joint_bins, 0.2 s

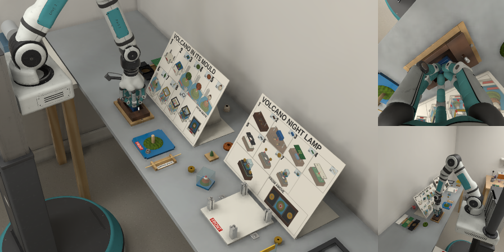R joints 9 31 132 2 17 -8, 424 -56 907, 0 1 -100, 100 -7 0, 12, tips 0 -14 147, 14 -3 147, 8 12 147, -8 12 147, -13 -5 147. Torso joints 785. Base. Camera -339 -1595 2196, 43 64 -64, 83 -56 0

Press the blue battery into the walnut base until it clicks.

128 128 128 125 128 133 19 128 128 128 128 127 129 128 128 128 128 128 128 128 128 128 128 128 128 128
